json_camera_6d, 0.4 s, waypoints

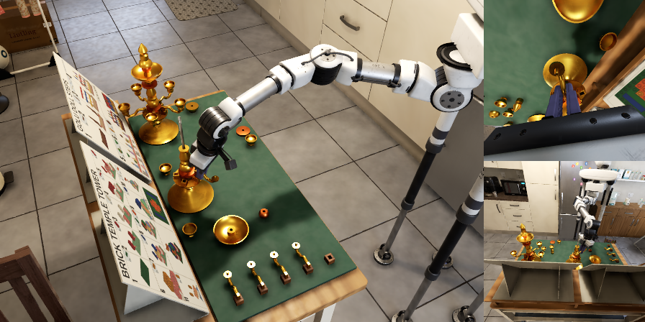R -118 35 1254, -22 60 77, -48 62 -62, 9. Base. Camera 1058, -1 -71 -71
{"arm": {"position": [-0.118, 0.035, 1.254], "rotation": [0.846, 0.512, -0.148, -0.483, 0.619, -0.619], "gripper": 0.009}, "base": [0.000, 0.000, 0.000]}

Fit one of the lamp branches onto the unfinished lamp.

{"arm": {"position": [-0.118, 0.041, 1.260], "rotation": [0.846, 0.511, -0.151, -0.484, 0.619, -0.619], "gripper": 0.000}, "base": [0.000, 0.000, 0.000]}
